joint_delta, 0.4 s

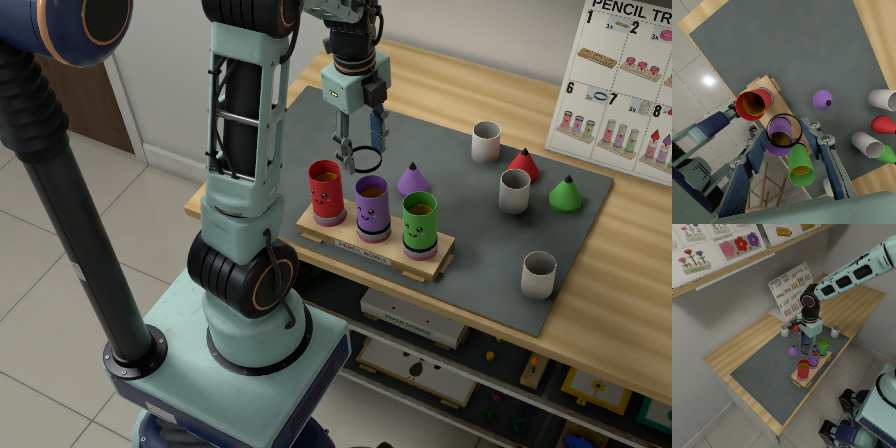R joints 10 12 19 121 -6 47 -60, 413 45 187, 0 -1 -100, 95 -30 0, 58. Torso joints 340. Base. Camera -486 -511 1189, 55 38 -74, 50 -86 -8

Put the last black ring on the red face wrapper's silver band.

R463482554533504488425495
